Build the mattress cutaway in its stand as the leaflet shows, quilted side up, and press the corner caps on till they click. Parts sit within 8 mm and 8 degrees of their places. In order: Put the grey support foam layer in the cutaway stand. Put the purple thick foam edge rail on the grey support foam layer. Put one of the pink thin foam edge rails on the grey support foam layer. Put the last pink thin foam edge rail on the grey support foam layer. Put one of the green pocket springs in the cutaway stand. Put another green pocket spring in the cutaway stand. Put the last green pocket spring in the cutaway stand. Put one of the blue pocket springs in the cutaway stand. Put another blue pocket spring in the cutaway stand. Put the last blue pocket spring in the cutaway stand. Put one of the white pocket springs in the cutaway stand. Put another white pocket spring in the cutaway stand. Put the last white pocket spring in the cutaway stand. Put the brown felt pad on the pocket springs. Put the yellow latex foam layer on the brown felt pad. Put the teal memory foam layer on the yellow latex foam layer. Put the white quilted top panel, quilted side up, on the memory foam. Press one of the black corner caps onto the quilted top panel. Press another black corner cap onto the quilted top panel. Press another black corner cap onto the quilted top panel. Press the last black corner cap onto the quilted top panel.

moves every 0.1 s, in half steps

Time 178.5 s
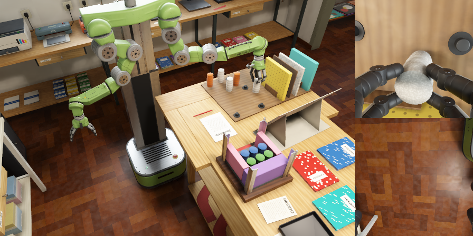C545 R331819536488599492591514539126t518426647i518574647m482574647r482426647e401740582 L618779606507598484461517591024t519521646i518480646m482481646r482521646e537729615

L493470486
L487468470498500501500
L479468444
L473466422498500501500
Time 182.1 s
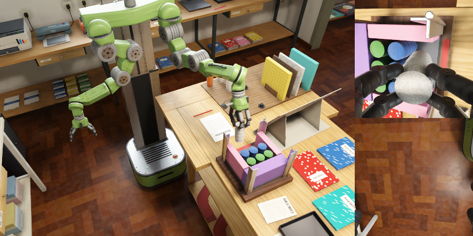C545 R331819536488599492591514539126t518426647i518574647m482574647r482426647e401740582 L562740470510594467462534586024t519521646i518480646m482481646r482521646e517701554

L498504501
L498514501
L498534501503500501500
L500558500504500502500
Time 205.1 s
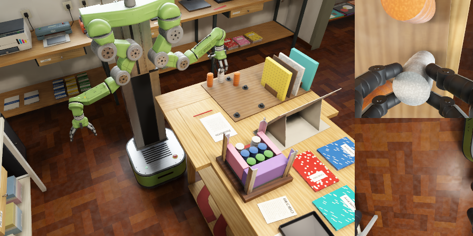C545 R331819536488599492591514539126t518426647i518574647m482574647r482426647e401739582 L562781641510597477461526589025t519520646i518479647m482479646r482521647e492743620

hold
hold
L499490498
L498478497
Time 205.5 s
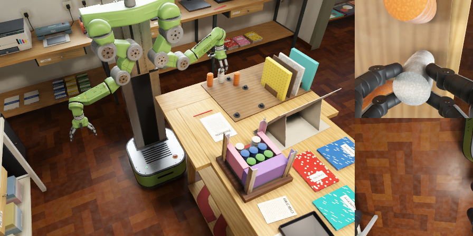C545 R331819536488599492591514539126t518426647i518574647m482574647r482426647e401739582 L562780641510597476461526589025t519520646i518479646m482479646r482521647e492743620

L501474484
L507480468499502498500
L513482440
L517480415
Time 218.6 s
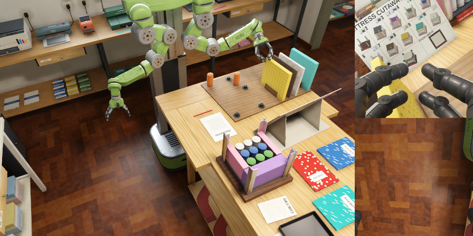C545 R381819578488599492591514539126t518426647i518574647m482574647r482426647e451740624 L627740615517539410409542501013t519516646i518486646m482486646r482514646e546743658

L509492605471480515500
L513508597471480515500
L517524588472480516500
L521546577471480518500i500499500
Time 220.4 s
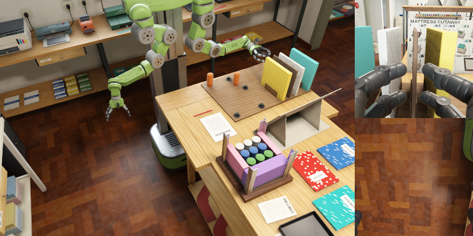C545 R381819578488599492591514539126t518426647i518574647m482574647r482426647e451740624 L639764648543500410410500457016t519516647i518484646m482484647r482516647e547752665

hold
hold
L503500491
L510500479
L517500462
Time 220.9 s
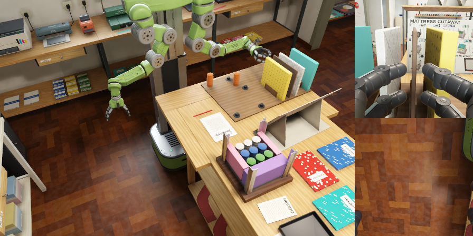C545 R381819578488599492591514539126t518426647i518574647m482574647r482426647e451740624 L640764646543500410410500457016t519516647i518484646m482484647r482516647e547752665

L524500450
L523500448
L518498459
L512498472
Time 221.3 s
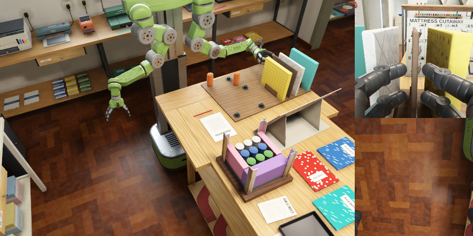C545 R381819578488599492591514539126t518426647i518574647m482574647r482426647e451740624 L645764636543500410410500457016t519516647i518484646m482484647r482516647e548752663

L508498480
hold
hold
hold
hold
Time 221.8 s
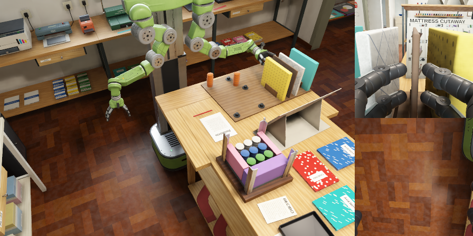C545 R381819578488599492591514539126t518426647i518574647m482574647r482426647e451740624 L646764634543500410410500457016t519516647i518484646m482484647r482516647e549752662

Lt500497500i500502500m500503500r500497500
Lt500495500i500505500m500505500r500495500
Lt500495500m500505500r500495500
Lt499495500i500505500m500505500r500495500
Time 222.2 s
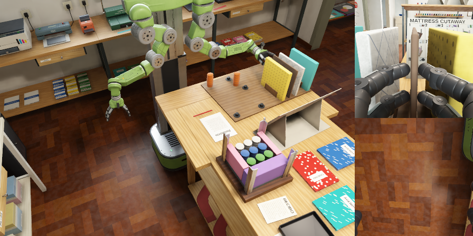C545 R381819578488599492591514539126t518426647i518574647m482574647r482426647e451740624 L646764634543500410410500457007t519511647i518488647m482488647r482512647e548752662

Lt499495500i500505500m500505500r500495500
Lt500499500i500501500m500501500r500498500
Lt500497498i500505497m500506497r500495497
Lt500493496i500510495m500511495r500490495
Lt500491496i500513494m500514494r500487494
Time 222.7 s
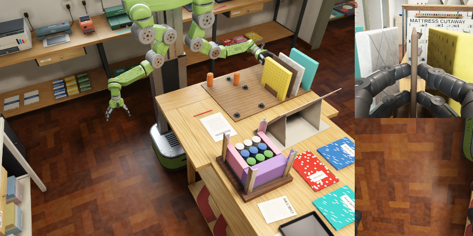C545 R381819578488599492591514539126t518426647i518574647m482574647r482426647e451740624 L646764634543500410410500457003t518509646i518490646m482491646r482510646e548752662

hold
hold
hold
L498486501
L500470500
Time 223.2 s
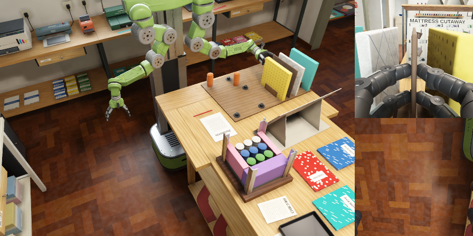C545 R381819578488599492591514539126t518426647i518574647m482574647r482426647e451740624 L646763634543500410410500457002t518509646i518491646m482492646r482509646e548752662

L500444500
L496422498
L495402493503500493500
L495392486507500485500
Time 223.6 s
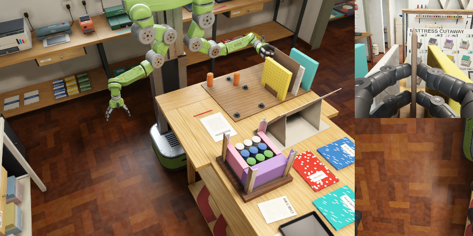C545 R381819578488599492591514539126t518426647i518574647m482574647r482426647e451740624 L646749633543501410410502457002t518509646i518491646m482492646r482509646e547749662

L493394466511500478500
L490402446514502474500
L486416427514504471500
L484424416513504469500
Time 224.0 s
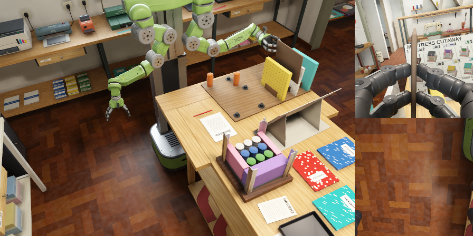C545 R381819578488599492591514539126t518426647i518574647m482574647r482426647e451740624 L645729623543502410411521459001t518508646i518491646m482492646r482509646e546746660

L481434409513504469500
L480438407514504471500e493490483
L476446405514504471500e493490483
L472450403512506472500e496492483
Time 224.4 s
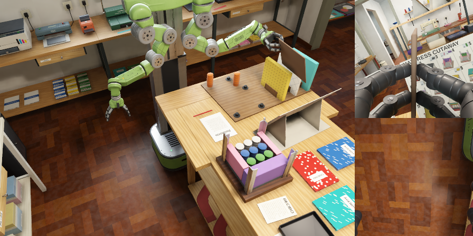C545 R381819578488599492591514539126t518426647i518574647m482574647r482426647e451739624 L641716604541503409417543465001t518508646i518491646m482492646r482509646e545744656

L467460402512506472500e498496482
L463466399514506474500
L457472398513506477500e502506482
Re501504502 L453476399511508478500e505510479
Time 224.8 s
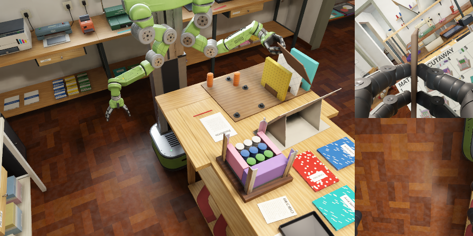C545 R381819578488599492591514539126t518426647i518574647m482574647r482426647e451740624 L634709583537505407425561473001t518508646i518491646m482492646r482509646e545744653

L448482402511508478500
L443486403510506479500
L441490403511506480500
L437494405511506480500
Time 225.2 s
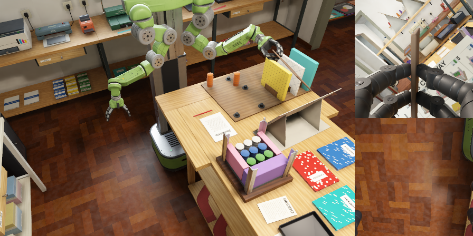C545 R381819578488599492591514539126t518426647i518574647m482574647r482426647e451740624 L623706562534507406434573482001t518508646i518491646m482492646r482509646e544744649

L437496408511506480500
L435500409509506482500
L434502407510504483500
L432506408510504483500
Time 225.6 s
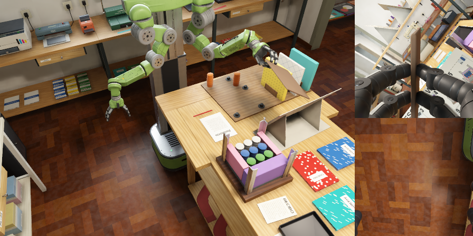C545 R381819578488599492591514539126t518426647i518574647m482574647r482426647e451740624 L610705543532510406444582490002t518508646i518491646m482492646r482509646e544744644

L432506408510504483500
L433508410510504483500
L431510409510504483500
L431512409510504483500
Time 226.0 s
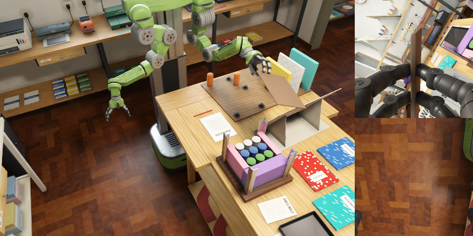C545 R381819578488599492591514539126t518426647i518574647m482574647r482426647e451740624 L596707523531513406454589497002t518508646i518491646m482492646r482509646e543742636

L431512409510504483500
L433512410510502483500
L433514410510502483500
L433514410510502483500
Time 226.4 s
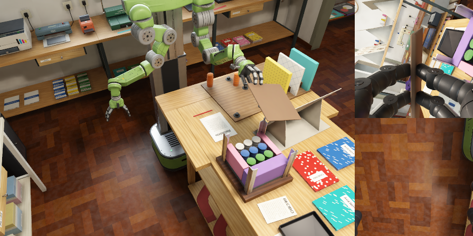C545 R381819578488599492591514539126t518426647i518574647m482574647r482426647e451740624 L583709504531516406465594504001t518508646i518491646m482491646r482509646e542740625

L433516410512502482500
L433516410512500482500
L435518409512498482500
L436520410512498482500
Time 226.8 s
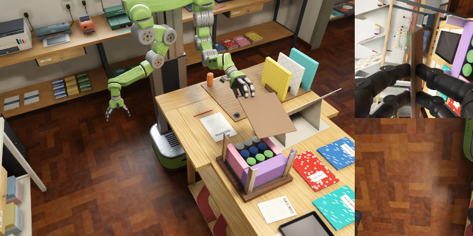C545 R381819578488599492591514539126t518426647i518574647m482574647r482426647e451740624 L570712485533520408477597512002t518508646i518491646m482491646r482509646e538735611

L440522415511498480500
L448524427511498480500
L466522450509498484500
L483516475508498490500
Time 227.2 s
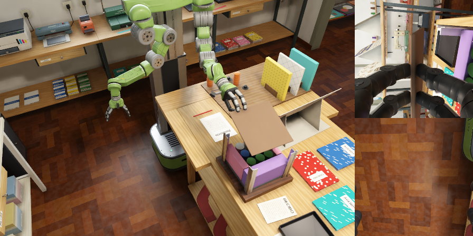C545 R381819578488599492591514539126t518426647i518574647m482574647r482426647e451740624 L559716470537522410489598519001t518508646i518491646m482491646r482509646e533729599

L495510493504498495500
L501504502
hold
hold
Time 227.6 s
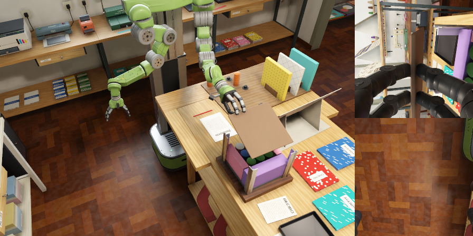C545 R381819578488599492591514539126t518426647i518574647m482574647r482426647e451740624 L558718469539522411491597521002t518508646i518491646m482491646r482509646e532729598

hold
hold
L502498503i499511495m499513494r499489495
L503498505
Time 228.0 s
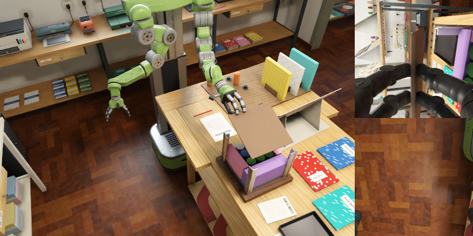C545 R381819578488599492591514539126t518426647i518574647m482574647r482426647e451740624 L559718468539523411491597521002t518508646i518491646m482491646r482509646e532729598

hold
hold
L501498504
hold
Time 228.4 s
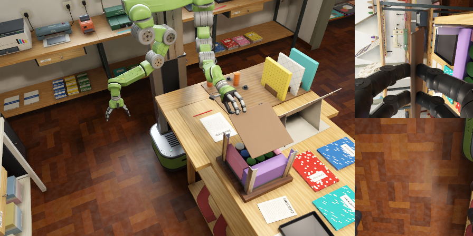C545 R381819578488599492591514539126t518426647i518574647m482574647r482426647e451740624 L559718469539523411491597521002t518508646i518491646m482491646r482509646e532729598

L501506502
L503518501e501498504
Re499492498 L503534498501500497500e499506503
L502548496
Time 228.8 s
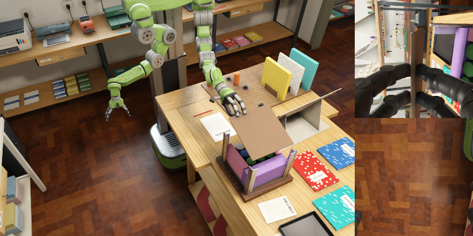C545 R381819578488599492591514539126t518426647i518574647m482574647r482426647e451739624 L559723468539523411492597521002t518508646i518491646m482491646r482509646e533729598

L504560495
L504554495499500498500
L505552497
L503550498
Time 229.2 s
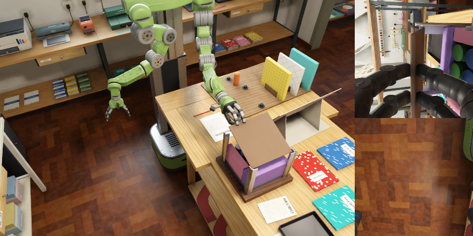C545 R381819578488599492591514539126t518426647i518574647m482574647r482426647e451739624 L560735466539522411493597521002t518508646i518491646m482491646r482509646e533734599

L503546498
L503544498500500500500
L503544498
L502544499
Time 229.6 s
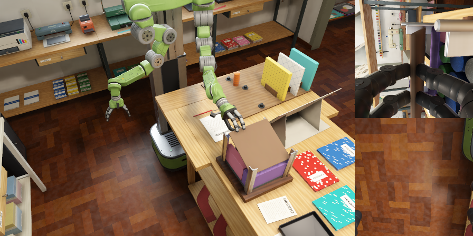C545 R381819578488599492591514539126t518426647i518574647m482574647r482426647e451739624 L561745465539523411493597521002t518508646i518491646m482491646r482509646e533737598

L501542502503500501500
L499538506511500505500i499512495m499513493r499489496
L497536509516500506500
L498536511520500508500
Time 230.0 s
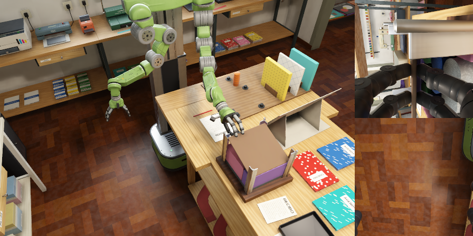C545 R381819578488599492591514539126t518426647i518574647m482574647r482426647e451739624 L560753466538531413490595529001t518508646i518491646m482492646r482509646e533737598

L498538511520500508500i499511495m499512494r499489495
L500530507517500508500i499510496m499511495r499488495
L499526506515500507500
L499520503512500507500t501492496i499509496m499511495r499487494
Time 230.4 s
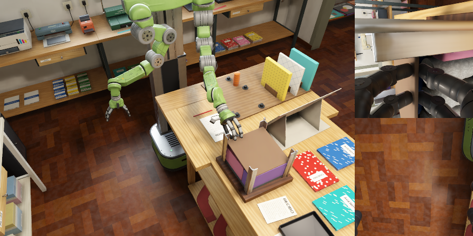C545 R381819578488599492591514539126t518426647i518574647m482574647r482426647e451739624 L560760467536542417485591540002t518509647i518492645m482493645r482510647e533735597

L501514504509500503500i499509496m499510495r499487494
Li499509497m499510496r499487494
Lt500491495i499508497m499509496r499487494
hold
L499498503501500502500i499508497m499509496r499486493
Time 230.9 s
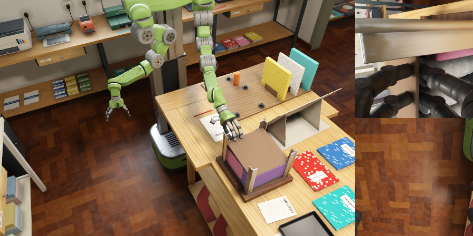C545 R381819578488599492591514539126t518426647i518574647m482574647r482426647e451739624 L560762467536545418484589542002t519510646i518492645m482493645r482510647e534734596

hold
hold
L499498506500500500500t500495498i499504499m499505498r499493497
L498498508t500500501i500501500m500501500r500500501
L495500513t500501500i500499500m500499500r500501500
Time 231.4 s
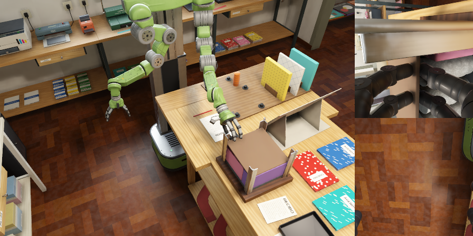C545 R381819578488599492591514539126t518426647i518574647m482574647r482426647e451739624 L559761468536545418484589543003t519510647i518492645m482493645r482511647e533734596

L494502516t500501499i500498500m500498500r500501499
L492502520t500501499i500498500m500498500r500501499
L494504519t500502499i500499499m500499499r500502499
L497500514t500502500m500498500r500502500
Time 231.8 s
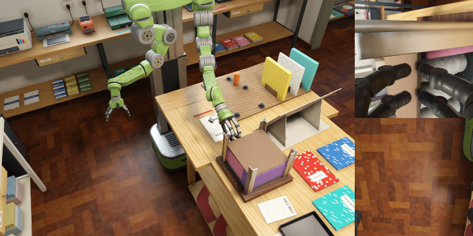C545 R381819578488599492591514539126t518426647i518574647m482574647r482426647e451739624 L558762471536546418484589543007t519512646i518489646m482490645r482513647e533736599

L499498506t500502500i500498500m500497500r500502500
Li500497501m500497501
Lm500497501
L501496504t500503500i500495501m500495501r500503500
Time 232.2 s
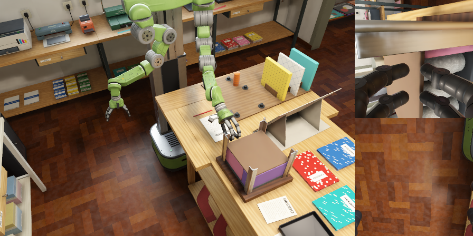C545 R381819578488599492591514539126t518426647i518574647m482574647r482426647e451739624 L558763471536546418484589543012t519515646i518486646m482487646r482515647e533736600

L496490512t500509500i500490501m500490501r500508500
L493482524498500501500t500510501i500489501m500489501r500510500
L491470543500502507500t500507500m500492500
L495460559502504513500i500496500
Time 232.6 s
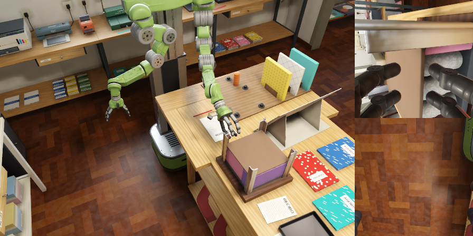C545 R381819578488599492591514539126t518426647i518574647m482574647r482426647e451739624 L556759476534546418482589543032t519524647i518476647m482476647r482524647e532738604

L513458576503508522500
L535464587503510529500
L554468594503510532500
L563474595503508532500
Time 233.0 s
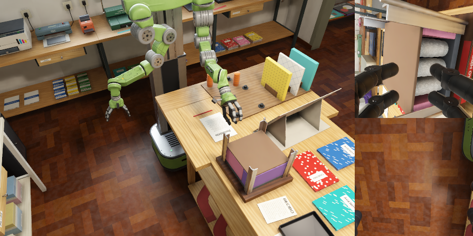C545 R381819578488599492591514539126t518426647i518574647m482574647r482426647e451739624 L561752492520552417469584545035t519525646i518475647m482474646r482526647e537739618

L566478593503508532500
L568482592503508532500
L569484593501508530500
L569486593500508529500
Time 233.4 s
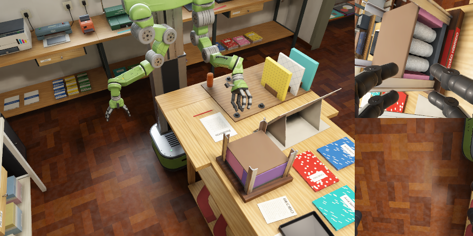C545 R381819578488599492591514539126t518426647i518574647m482574647r482426647e451739624 L574749511504556417454575548035t519525646i518474647m482474646r482526647e542739630

Re500498500 L569488593500508529500e526502535
L569488593500506529500e525500529
L569490593500504529500e525498526
L568494596500504529500e527498525
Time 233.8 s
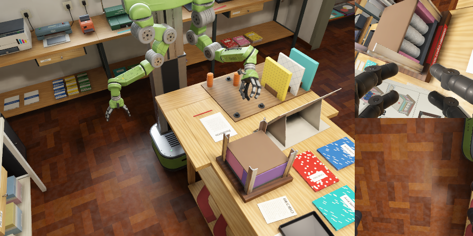C545 R381819578488599492591514539126t518426647i518574647m482574647r482426647e451738624 L587746530489555417442565550035t519525646i518474647m482474646r482526647e547739637

L564496597498504528500e527502522
L562496598498502528500e529500521
L561498599498502528500
L557498601496500527500
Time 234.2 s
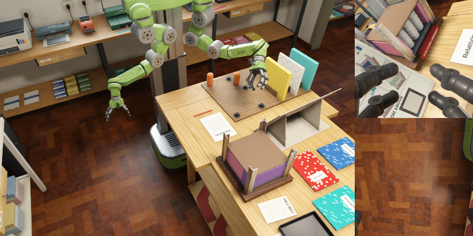C545 R381819578488599492591514539126t518426647i518574647m482574647r482426647e451738624 L599745550478550416431553550035t519525646i518474647m482474646r482526647e552738642

L554500604496498527500e524500525
L549502607495496525500e519504528
L543506609494492526500e511504531
L532510611492488527500
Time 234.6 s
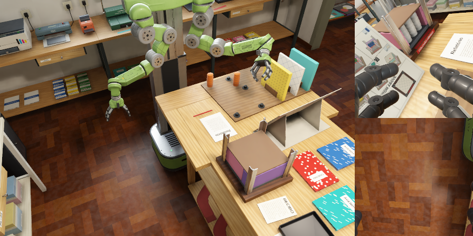C545 R381819578488599492591514539126t518426647i518574647m482574647r482426647e451739624 L609746571472542413421542545035t519525646i518474647m482474646r482526647e555738648

L521516612491484526500
Re500498500 L509518613489478522500e466522535
L498522610487472521500e448528531
Re501504502 L490526606486470519500
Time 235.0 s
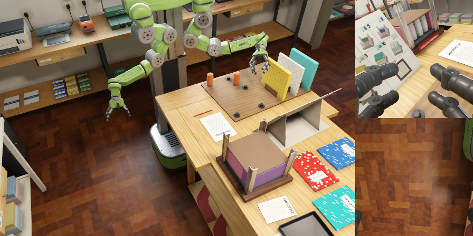C545 R381819578488599492591514539126t518426647i518574647m482574647r482426647e451738624 L612749594481530407410531529035t519525646i518474647m482474646r482526647e548742655

L488528600485468517500
L492530595485468517500
L501532589484468516500
L511532587484468516500
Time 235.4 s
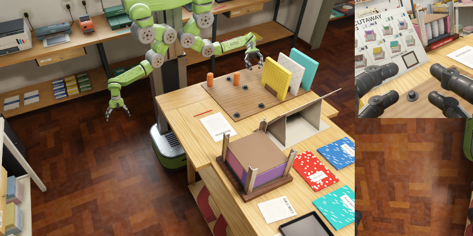C545 R381819578488599492591514539126t518426647i518574647m482574647r482426647e451739624 L611754611497521402403523507035t519525646i518474647m482474646r482526647e537745657

L524532585483466514500
L536532584483466514500
L547532579483466514500
L552530573483466514500
